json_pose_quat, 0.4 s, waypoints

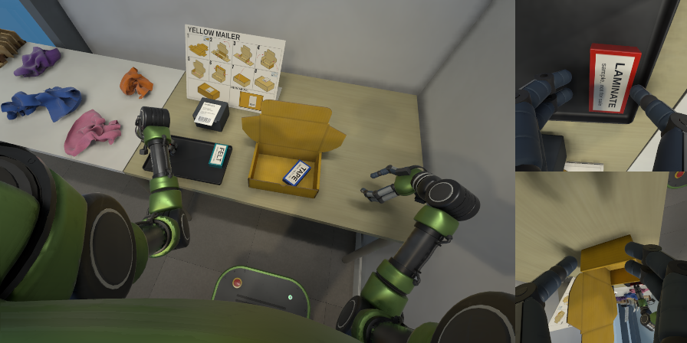R 499 -258 137, 18 54 -82, -95 32 0, 55, tips 0 -37 146, 12 35 147, -12 35 147. L 528 508 35, 14 0 -99, 1 100 0, 67, tips 0 43 145, 12 -41 147, -12 -41 147. Base. Camera 97 16 806, 47 12 -87, 24 -97 0
{"right": {"position": [0.499, -0.258, 0.137], "rotation": [0.245, -0.554, 0.776, 0.176], "gripper": 0.055, "thumb": [0.000, -0.037, 0.146], "index": [0.012, 0.035, 0.147], "middle": [-0.012, 0.035, 0.147]}, "left": {"position": [0.528, 0.508, 0.035], "rotation": [0.069, 0.003, 0.998, -0.001], "gripper": 0.067, "thumb": [0.000, 0.043, 0.145], "index": [0.012, -0.041, 0.147], "middle": [-0.012, -0.041, 0.147]}, "base": [0.000, 0.000, 0.000]}

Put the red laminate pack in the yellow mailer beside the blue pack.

{"right": {"position": [0.500, -0.258, 0.137], "thumb": [0.000, -0.036, 0.146]}, "left": {"position": [0.528, 0.507, 0.026], "rotation": [0.069, 0.003, 0.998, -0.002], "gripper": 0.066, "thumb": [0.000, 0.042, 0.145]}}
